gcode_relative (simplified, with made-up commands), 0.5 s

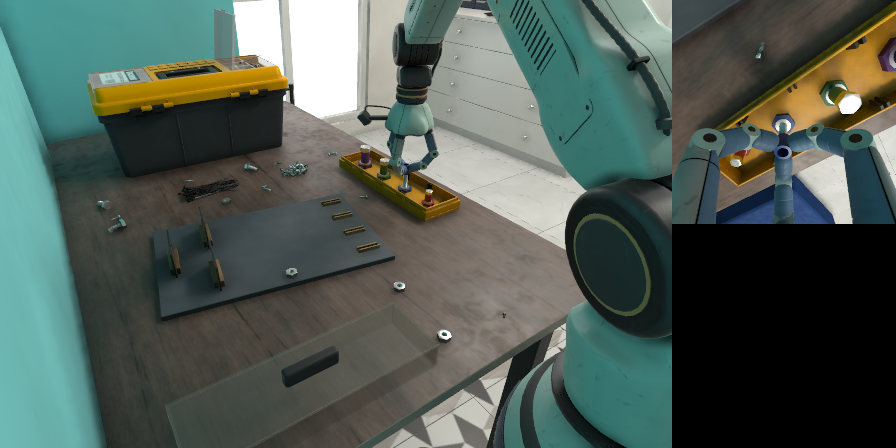R 297 -476 53, 0 0 -100, -16 -99 0, 11, tips 0 -14 132, 11 6 132, -12 6 132. Base. Camera 91 358 453, 34 -78 -53, -92 -40 -1

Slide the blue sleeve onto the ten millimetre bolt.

G91 G1 X0.0 Y-0.1 Z-17.0 A0.0 B0.0 C0.0 S0.0
